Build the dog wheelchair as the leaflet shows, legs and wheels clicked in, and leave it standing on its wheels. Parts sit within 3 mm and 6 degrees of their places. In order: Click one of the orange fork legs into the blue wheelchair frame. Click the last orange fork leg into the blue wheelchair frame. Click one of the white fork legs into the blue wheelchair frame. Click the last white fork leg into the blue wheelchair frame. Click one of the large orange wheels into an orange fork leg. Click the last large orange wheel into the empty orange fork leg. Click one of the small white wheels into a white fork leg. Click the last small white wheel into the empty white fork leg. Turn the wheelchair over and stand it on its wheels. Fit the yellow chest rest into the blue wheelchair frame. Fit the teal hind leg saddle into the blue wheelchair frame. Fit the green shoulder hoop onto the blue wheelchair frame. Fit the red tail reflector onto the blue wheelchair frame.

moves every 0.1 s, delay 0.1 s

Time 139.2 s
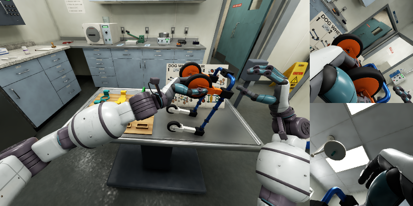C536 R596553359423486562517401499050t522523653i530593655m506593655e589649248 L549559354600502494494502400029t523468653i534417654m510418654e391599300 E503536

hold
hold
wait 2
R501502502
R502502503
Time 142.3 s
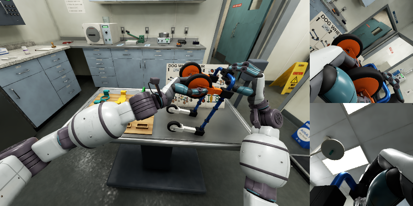C536 R584550370423481561522403499019t521539652i529578654m506578654e585648254 L549558354600502494494502400029t523467653i534417654m509418654e391599300 E503536

hold
Ri504470487 L501502501
hold
L500500501500500500500
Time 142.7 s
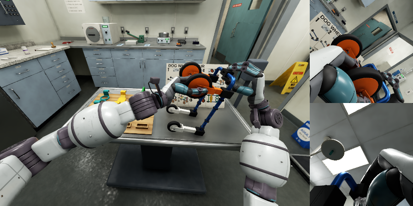C536 R583550370423481561522403498019t521538652i523578654m505578654e585648254 L549558353600503494494503400029t522467653i534417654m509418654e391599300 E503536

hold
hold
hold
hold
Rt504541482m501485493 L500500501500500500500
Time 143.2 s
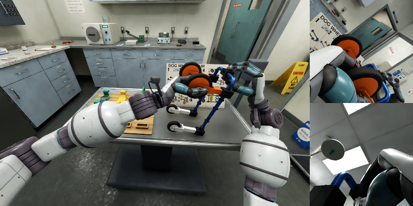C536 R584550370423481561522403498019t521538652i524578654m505578654e585648254 L549558353600503494494503400029t522467653i534417654m509418654e391599300 E503536

hold
L500500500
hold
Rt503539483 Lt501473492i499512497m499513495
Lt500494499i500503499m500503499
Rt502537484i505471488m501486494 Lt500501500i500499500m500499500
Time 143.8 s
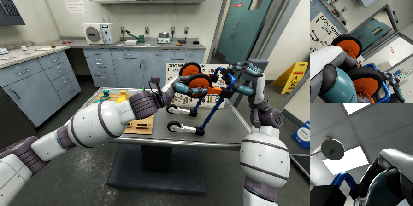C536 R584550370423481561522403498019t521538652i524578654m505578654e585648254 L549558353600504494494503400029t522468653i534417654m508418654e391598300 E503536

hold
Li500499500m500499500
Rt501536485i500473489 Lt500500499i500499500m500499500
Ri499474489 Lt501502500i500496500m500496500
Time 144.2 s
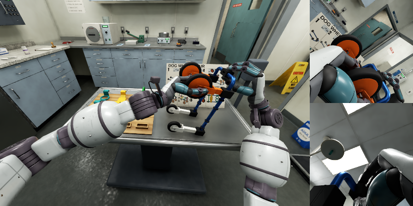C536 R584550370423481561523403499019t522538652i530578655m505578654e585648254 L549558353600503494494503400034t521470653i534415654m508416654e391599300 E503536

Lt500507500i500492500m500492500
Rt501535485 L500501501t500509500i500491500m500491500
Lt500506500i500494500
Lt500502500i500498500
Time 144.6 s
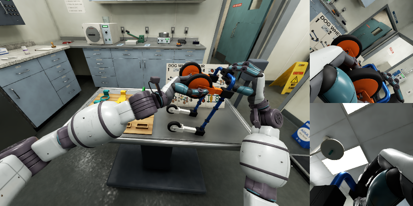C536 R584550370423481561523403499019t522538652i530578655m505578654e585648254 L549558353600503494494503400049t521477653i534407654m509408654e391599300 E503536

Rt501537485
L497502501499500500500t500501500i500498500m500498500
L487505502498501499500t500502500m500497500
L475506503
L460501503e462484482
